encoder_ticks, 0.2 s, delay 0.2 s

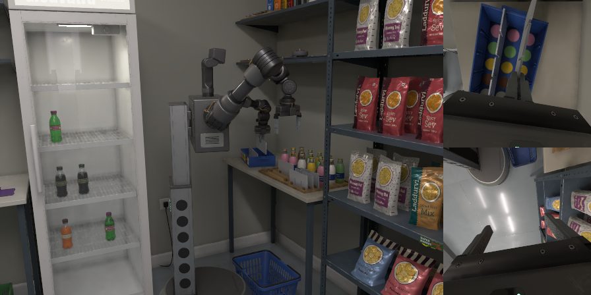R joints 148 40 -125 128 -69 37 -115, 398 -289 1203, -1 0 -100, 96 28 -1, 110. L joints 99 53 -130 46 -67 6 -4, 527 737 966, 0 34 -94, 100 -1 0, 3. Torso joints 788. Base. Camera -184 -2096 1499, 14 97 -20, 99 -15 -2
3733,2505,621,3507,1267,2468,741,110,3175,2655,571,2570,1280,2117,1998,3,788,0,0,2048

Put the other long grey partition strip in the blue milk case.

3732,2505,621,3509,1268,2467,743,110,3109,2653,630,2538,1296,2096,1982,0,789,0,0,2048
